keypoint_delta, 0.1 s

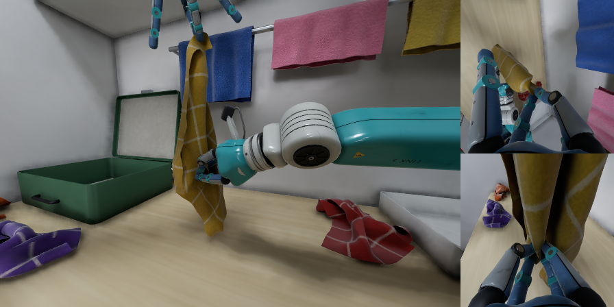R -58 90 337, -76 38 52, 62 65 43, 0, tips 0 -3 123, 7 0 128, 0 9 126, -6 0 127. L -62 -184 339, 23 82 52, -34 -44 83, 0, tips 0 3 124, 85 0 118, 0 -7 127, -83 0 119. Base. Head 4 8. Camera 1057, 0 14 99, 100 0 0

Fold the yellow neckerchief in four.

R518495494500501500500501500t500528476i453500457m500459459r546500456 L500500500t500470475i500500500m500545457r499500498
